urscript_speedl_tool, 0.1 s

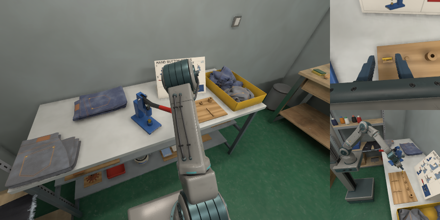R 94 626 765, -23 83 51, 93 4 36, 40. Base. Head -18 43. Camera 745, 0 69 73, 100 0 0

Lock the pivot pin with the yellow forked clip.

speedl(in_tool([-0.005, 0.000, 0.014, -0.03, -0.03, -0.09]), a=5)
rq_move(162)
set_base([0.000, 0.000, 0.00])
set_head([0.00, 0.00])
